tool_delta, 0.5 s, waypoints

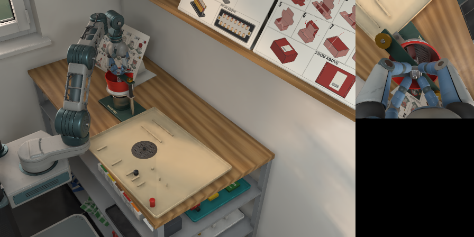R -280 1032 1655, -1 100 2, -71 -2 70, 26, tips 0 -23 156, 23 0 156, 0 22 156, -23 0 156. Base. Camera 1263, 0 63 78, 100 -1 0

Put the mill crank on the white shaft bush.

R501498500500500615501t500497502i503500501m500503501r497500501
